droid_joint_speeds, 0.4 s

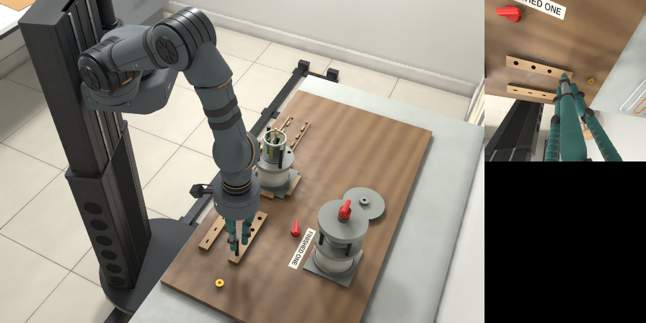R joints 85 -55 49 111 -7 23 -75, 378 -336 94, 0 -1 -100, 64 -77 0, 21. Torso joints 907. Base. Camera 482 -1013 1070, -9 69 -72, 99 13 0

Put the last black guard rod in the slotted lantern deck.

[0.00, 0.02, 0.01, -0.02, 0.04, 0.03, -0.09, 1.00, 0.000, 0.000, 0.000, 0.000]
